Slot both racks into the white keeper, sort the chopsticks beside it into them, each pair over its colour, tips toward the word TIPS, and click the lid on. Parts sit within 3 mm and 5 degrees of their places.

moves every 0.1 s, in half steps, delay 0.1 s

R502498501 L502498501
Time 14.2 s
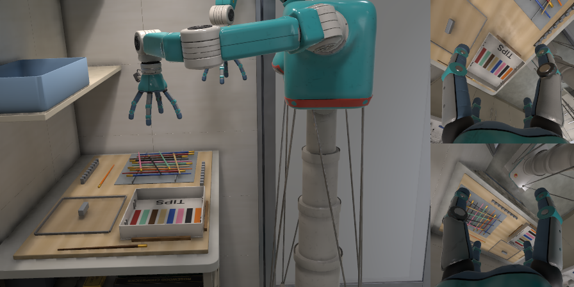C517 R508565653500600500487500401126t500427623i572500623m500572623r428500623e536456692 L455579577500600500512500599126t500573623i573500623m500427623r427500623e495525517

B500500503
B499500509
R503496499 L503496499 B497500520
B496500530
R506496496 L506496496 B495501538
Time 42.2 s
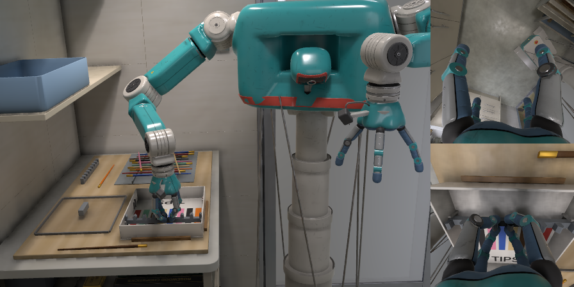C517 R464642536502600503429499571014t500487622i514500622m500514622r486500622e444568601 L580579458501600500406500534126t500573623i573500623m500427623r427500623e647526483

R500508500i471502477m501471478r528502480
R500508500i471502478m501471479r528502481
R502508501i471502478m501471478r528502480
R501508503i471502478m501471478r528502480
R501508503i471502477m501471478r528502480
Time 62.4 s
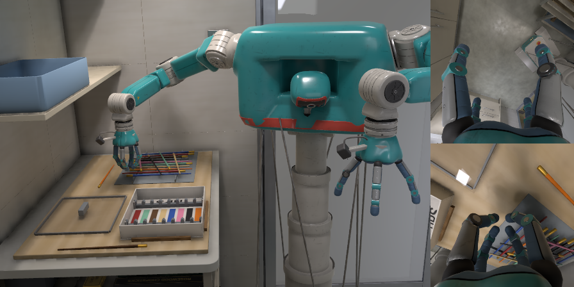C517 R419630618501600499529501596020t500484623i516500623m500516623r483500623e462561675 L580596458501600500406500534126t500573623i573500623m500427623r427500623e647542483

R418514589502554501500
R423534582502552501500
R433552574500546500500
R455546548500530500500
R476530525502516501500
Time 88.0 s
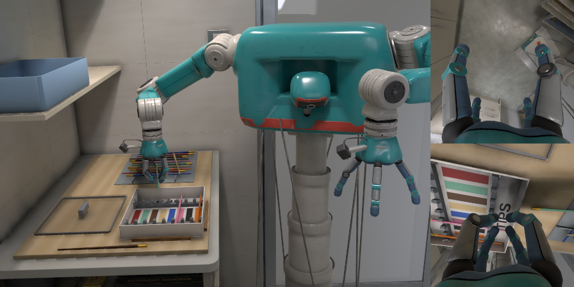C517 R451629581500600500558500581020t500483623i517500623m500517623r483500623e448572654 L580596458501600500406500534126t500573623i573500623m500427623r427500623e647542483

R486524627504502502500e562450609
R486526627508500501500
R487524621512500503500
R486524612514502502500
R491518581513502501500
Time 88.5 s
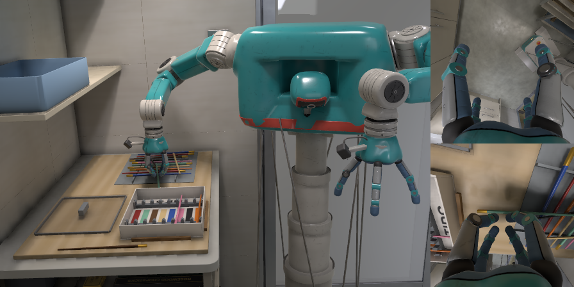C517 R448635612499600507559495581020t500483623i517500623m500517623r483500623e461561674 L580596458501600500406500534126t500573623i573500623m500427623r427500623e647542483

R496512549508500501500
R498506521
R499500506502500501500
hold
hold
R497498503500502500500
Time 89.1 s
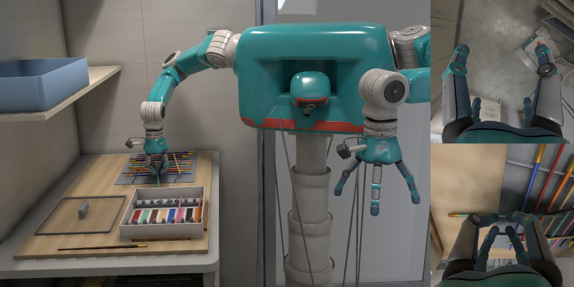C517 R447638621498599512559491580020t500483623i517500623m500517623r483500623e466557679 L580596458501600500406500534126t500573623i573500623m500427623r427500623e647542483

R493500506
R495510507500502500500
R498518504
R500518500
R500514500
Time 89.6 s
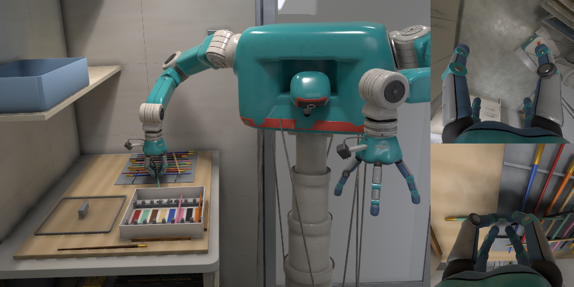C517 R446641622498599512560491579020t500483623i517500623m500517623r483500623e466559679 L580596458501600500406500534126t500573623i573500623m500427623r427500623e648542483

R500508500
hold
hold
Rt500505500i496500500m500496500r504500500
Rm500495500r505500500
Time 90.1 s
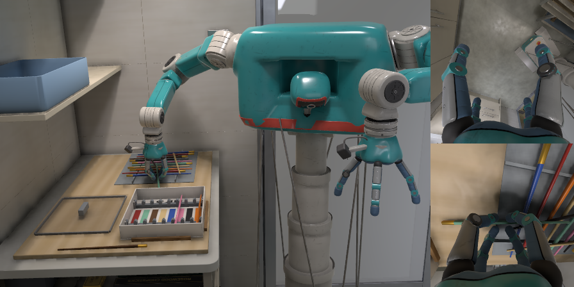C517 R446643622498599512560491579019t500484623i517500623m500516623r483500623e466560679 L580596458501600500406500534126t500573623i573500623m500427623r427500623e648542483

Rt500505500i496500500m500495500r505500500
Rt500505500i495500500m500494500r505500500
Rt500505500i495500500m500494500r505500500
Rt500505500i495500500m500494500r505500500
Rt500505500i495500500m500494500r506500500
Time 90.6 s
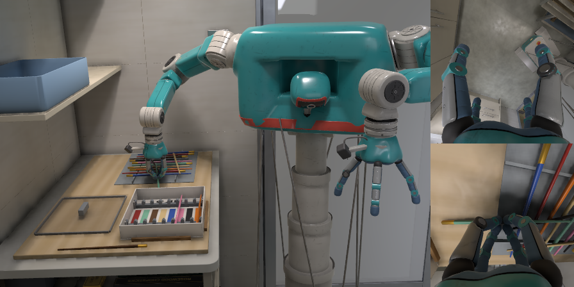C517 R446643622498599512560491579003t500492623i510500623m500508624r490500624e466560679 L580596458501600500406500534126t500573623i573500623m500427623r427500623e647542483

Rt500505500i495500500m500494500r506500500
Rt500503499i498500499m500497498r504500499
Rt500505497i493500496m500492495r507500495
Rt500508494i488500492m500487491r512500491
Rt500510493i485500491m500484490r515500490
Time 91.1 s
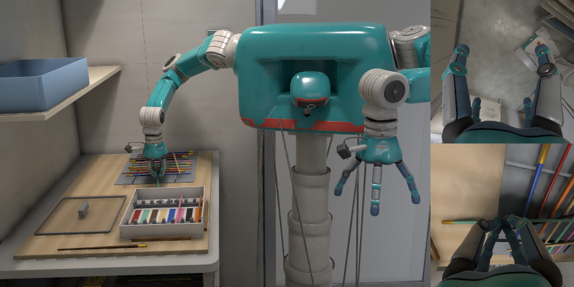C517 R446642622498599512560491579001t500493624i510500624m500508624r491500624e466560679 L580596458501600500406500534126t500573623i573500623m500427623r427500623e647542483

hold
hold
R500486500
R501470498
R499448482498502499500
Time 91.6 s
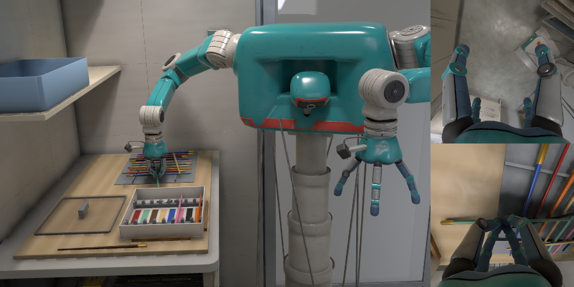C517 R446641622498599512560491579001t500493623i510500624m500508624r491500624e466559679 L580596458501600500406500534126t500573623i573500623m500427623r427500623e647542483

R499432458496504500500
R497434427492506499500
R496450398490506498500
R496472383487506499500
R496490378487506499500
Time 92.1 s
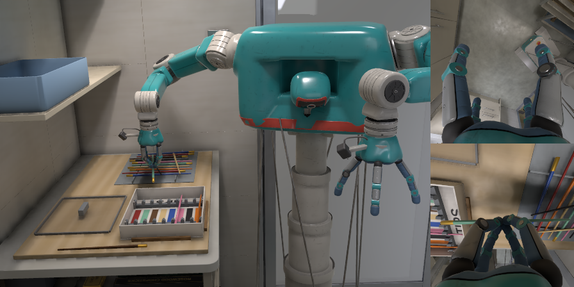C517 R445626603499600505563496577001t500493623i510500624m500508624r491500624e458559673 L580596458501600500406500534126t500573623i573500623m500427623r427500623e647542483

R496498378492506499500
R497498377496506498500
R496496374498506499500
R495498376497506501500
R496508383497506501500
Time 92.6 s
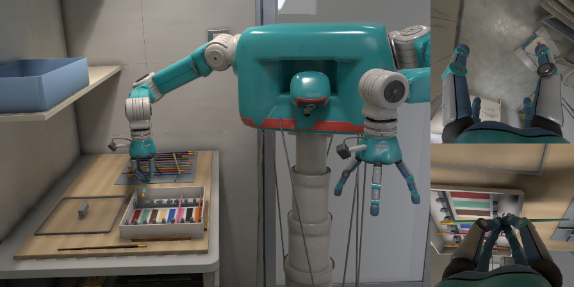C517 R444626569500600501568499573001t500493623i510500624m500508624r491500624e443571645 L580596458500600500406500534126t500573623i573500623m500427623r427500623e648542483

R498520399498506499500
R499524432498506499500
R500522465
R501512487
R499500497499500502500
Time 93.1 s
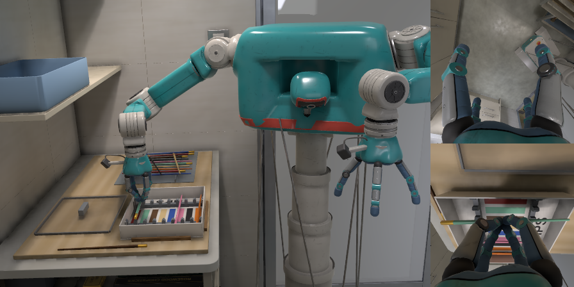C517 R443632550501600500571499570001t500493623i510500624m500508624r491500624e441580623 L580596458501600500406500534126t500573623i573500623m500427623r427500623e648542483

hold
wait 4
R501498503
hold
hold
hold
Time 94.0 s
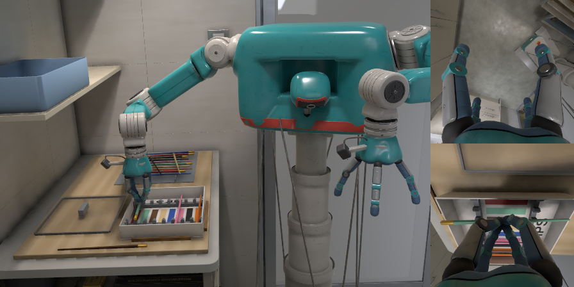C517 R443632550500600500571500570001t500493623i510500624m500508624r491500624e441581622 L580596458501600500406500534126t500573623i573500623m500427623r427500623e647542483

R502504505500504500500
R502514510500508500500e511514509
R503528508
R501538503
R502532501
R502520501
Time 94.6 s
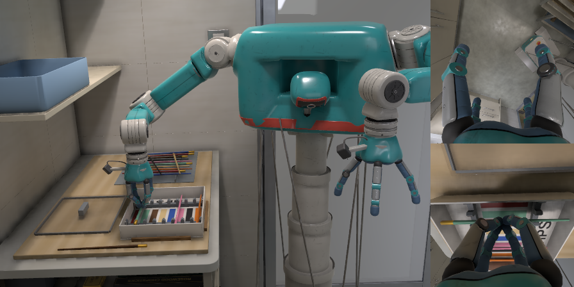C517 R443638551500600500574500567001t500493623i510500624m500508624r491500624e443584623 L580596458501600500406500534126t500573623i573500623m500427623r427500623e647542483

R499508502t500506496i490500494m500489493r510500494
Rt500499498i498500497m500499497r501500497
Rt500494500i504500499m500506499r495500499
Rt500493500i505500500m500507499r494500500
Ri505500501m500507500r494500501
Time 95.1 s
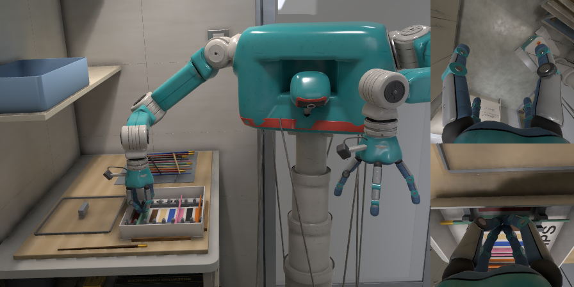C517 R443642551500600500574500568006t500490623i511500622m500510623r490500622e444585623 L580596458501600500406500534126t500573623i573500623m500427623r427500623e647542483

Ri503500501m500504501r497500501
Ri501500500r499500500
hold
Rm500499500
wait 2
R500484509t500498500i502500500m500502500r498500500
R499470522500498500500
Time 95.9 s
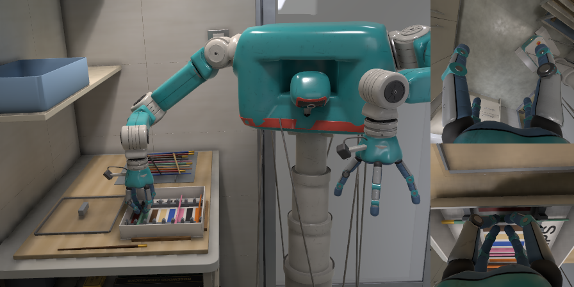C517 R443640552500600500574500567016t500485623i515500623m500514623r485500623e444584624 L580596458501600500406500534126t500573623i573500623m500427623r427500623e647542483

R498452554500494500500i502500500r498500500
R497442588500490500500
R495456611500488500500e501440607
R495480622500488500500e519440617
R495494627500488500500e533436621
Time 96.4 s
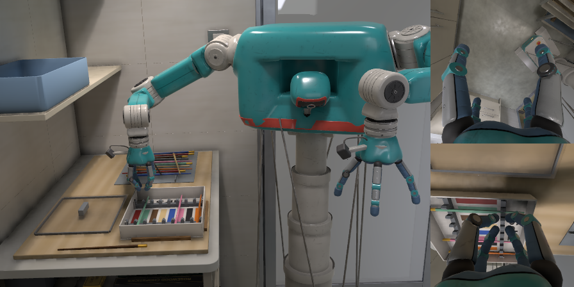C517 R442630575500600500568500574019t500484623i516500623m500516623r484500623e444570647 L580596458501600500406500534126t500573623i573500623m500427623r427500623e647542483

R495498627501488498500e545438613
R495498627501488498500
R495498628500488500500
R495500627500490500500e582458592
R493500626502490501500e607496585
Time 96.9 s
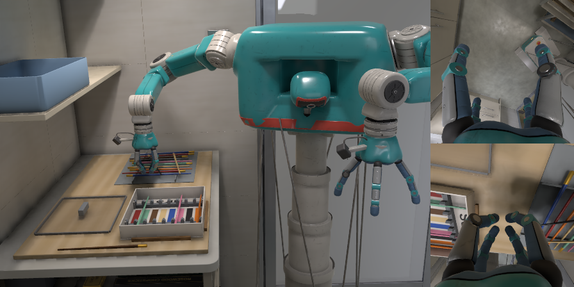C517 R441630609501600499559500581019t500484623i516500623m500516624r484500623e460555676 L580596458501600500406500534126t500573623i573500623m500427623r427500623e647542483

R491500627501488503500e628526573
R493498626501486503500e633536555
R493498626502486501500e628542536
R492502625502488501500e615544517
R493514617502488501500e593546501
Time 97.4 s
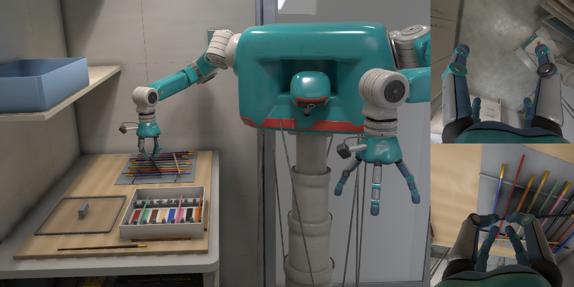C517 R439630643500600500550500587019t500484623i516500623m500516624r484500623e494564689 L580596458501600500406500534126t500573623i573500623m500427623r427500623e647542483

R495524602502488501500e572548490
R496528570502490501500e547548483
R497524536e525538483
R498514514e511522490
R500504504500498500500e503506497
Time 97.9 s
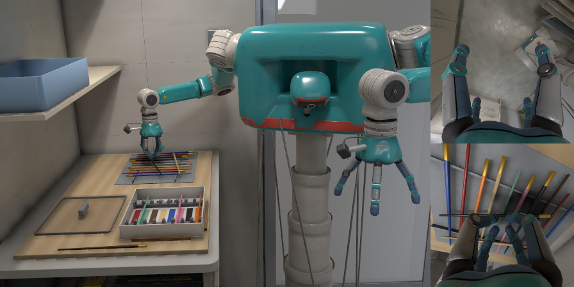C517 R439636660500600500544500590019t500484623i516500623m500516624r484500623e506574685 L580596458501600500406500534126t500573623i573500623m500427623r427500623e647542483

hold
hold
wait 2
R499498497
hold
hold
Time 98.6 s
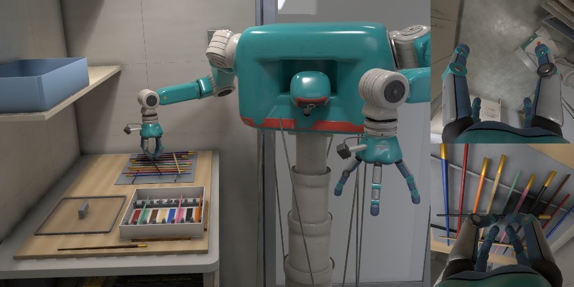C517 R439636660500600500543500590019t500484623i516500623m500516624r484500623e506575685 L580596458501600500406500534126t500573623i573500623m500427623r427500623e647542483

hold
R500508500500502500500e503514493
R502520501e508526486
R502526501500502500500e510530482
R500522500e507526483
